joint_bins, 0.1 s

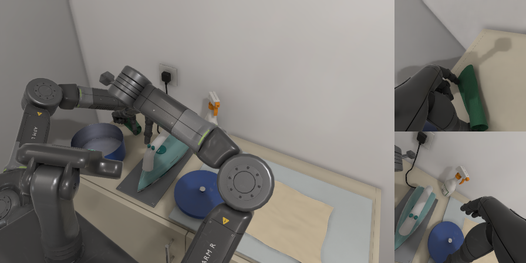R joints 142 5 -83 88 -86 97 -96, 429 81 298, 0 0 -100, 100 0 0, 96, tips 15 -12 123, 21 106 124, 4 106 125, -13 107 122, -28 104 102. L joints -52 139 40 81 80 -76 114, 596 429 1, 0 0 -100, -24 -97 0, 56, tips 15 2 124, 16 -95 125, 6 -43 74, -10 -40 66, -22 -39 59. Torso joints 173. Camera -12 -327 836, 62 41 -68, 58 -81 4

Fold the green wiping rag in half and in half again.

128 128 128 128 128 128 128 255 128 128 128 128 128 128 128 128 128 128 128 128 128 128 128 127 128 128 127 128 128 128 108 128 123 128 128 133 128 128 128 127 128 128 127 129 128 127 128
